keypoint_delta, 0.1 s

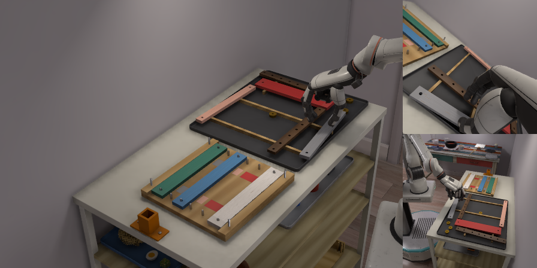R 341 1044 1638, -4 100 1, -84 -4 54, 42, tips 22 35 177, 34 99 179, 9 98 177, -14 57 94, -31 56 85. Base. Camera 1132, -2 55 83, 100 4 0

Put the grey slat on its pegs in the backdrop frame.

R507518504508499496500500501t500500500i500500500m500500500r500500500l501500500
